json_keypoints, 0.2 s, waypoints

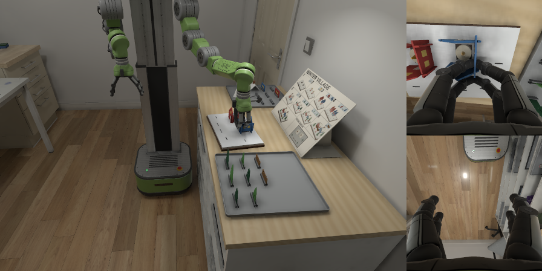R 367 -125 1006, 0 0 -100, 0 100 0, 126, tips 18 -74 147, 18 74 147, -18 74 147, -18 -74 147. L 600 429 929, 0 6 -100, 99 11 0, 0, tips 18 7 146, 18 -5 146, -18 -4 146, -18 5 145. Base. Camera 1531 128 1524, -82 10 -57, 11 99 3
{"right": {"points": [367.2, -124.9, 1126.2, 367.0, -198.0, 1006.3, 367.0, -51.9, 1006.2], "thumb": [18.4, -73.8, 146.7], "index": [18.4, 73.6, 146.7], "middle": [-18.4, 73.6, 146.7], "ring": [-18.4, -73.6, 146.7]}, "left": {"points": [600.7, 421.8, 1049.1, 610.1, 430.3, 929.4, 590.2, 428.2, 929.4], "thumb": [18.0, 7.1, 145.7], "index": [18.4, -5.3, 146.0], "middle": [-18.4, -4.5, 145.9], "ring": [-18.4, 5.0, 145.5]}, "base": [0.0, 0.0, 0.000]}

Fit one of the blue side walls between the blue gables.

{"right": {"points": [367.1, -124.6, 1126.3, 366.9, -197.7, 1006.4, 366.9, -51.6, 1006.2]}, "left": {"points": [600.5, 420.9, 1039.5, 610.1, 429.5, 919.7, 590.2, 427.4, 919.7], "thumb": [18.1, -16.8, 131.3], "index": [18.4, 29.2, 122.5], "middle": [-18.4, 29.1, 122.2], "ring": [-18.4, -26.5, 123.1]}}
